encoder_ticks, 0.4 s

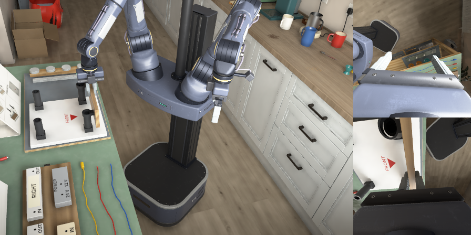R joints -49 35 -52 114 10 44 119, 407 -175 996, 0 0 -100, -84 55 0, 16. L joints 20 0 0 89 -19 84 101, 355 417 1196, 0 0 -100, 87 50 0, 110. Torso joints 583. Base. Camera 1200 806 1879, -65 -42 -63, -60 79 9
1495,2447,1461,3340,2162,2550,3396,16,2275,2046,2052,3064,1835,3006,3198,110,583,0,0,2048

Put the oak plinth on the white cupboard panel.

1502,2440,1462,3346,2163,2544,3388,0,2275,2046,2052,3064,1835,3006,3198,110,583,0,0,2048
